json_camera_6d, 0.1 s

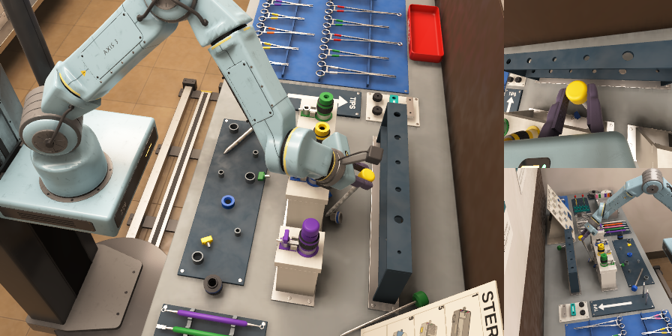R 219 28 945, 79 29 55, 7 84 -54, 28. Base. Camera 917, 0 -63 -77
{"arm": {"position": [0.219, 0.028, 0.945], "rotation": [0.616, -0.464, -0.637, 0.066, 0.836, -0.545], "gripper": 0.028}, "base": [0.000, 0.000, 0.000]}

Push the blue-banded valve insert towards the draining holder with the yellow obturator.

{"arm": {"position": [0.225, 0.030, 0.945], "rotation": [0.615, -0.464, -0.638, 0.065, 0.836, -0.545], "gripper": 0.000}, "base": [0.000, 0.000, 0.000]}
